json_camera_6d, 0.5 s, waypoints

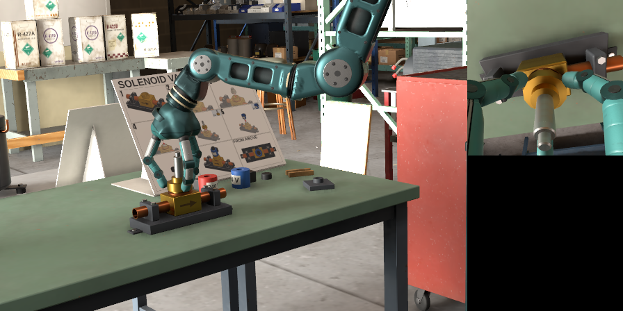R -110 51 1581, 5 98 20, 100 -3 -10, 47, tips 0 -32 152, 27 16 152, -29 17 152. Base. Camera 444, -5 -98 -20
{"arm": {"position": [-0.110, 0.051, 1.581], "rotation": [0.087, -0.200, 0.976, 0.995, -0.029, -0.095], "gripper": 0.047, "thumb": [0.000, -0.032, 0.152], "index": [0.027, 0.016, 0.152], "middle": [-0.029, 0.017, 0.152]}, "base": [0.000, 0.000, 0.000]}

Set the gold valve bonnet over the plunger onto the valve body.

{"arm": {"position": [-0.111, 0.053, 1.581], "rotation": [-0.447, -0.153, 0.881, 0.893, -0.136, 0.429], "gripper": 0.053, "thumb": [0.000, -0.035, 0.152], "index": [0.030, 0.017, 0.152], "middle": [-0.031, 0.018, 0.152]}, "base": [0.000, 0.000, 0.001]}
